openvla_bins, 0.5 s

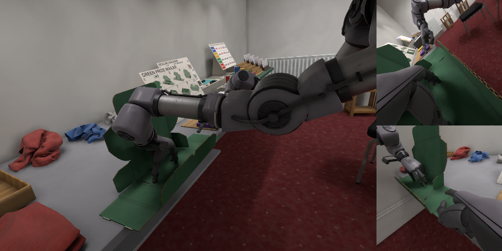R 140 25 838, 21 91 -37, -97 25 7, 0, tips 31 82 89, 30 143 97, 5 40 64, -11 38 58, -27 36 55. L -72 134 667, 2 91 42, -43 39 -82, 96, tips 15 10 123, 25 -99 126, 5 -106 125, -11 -40 66, -27 -38 59. Base. Camera 1150, -11 -93 -36

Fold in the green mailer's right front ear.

191 140 110 156 118 138 0 128 128 128 128 128 128 128 128 128 128 128 128 128 128 128 128 128 128 128 128 128 220 128 128 128 128 128 128 128 128 128 128 128 128 128 128 128 128 128 128
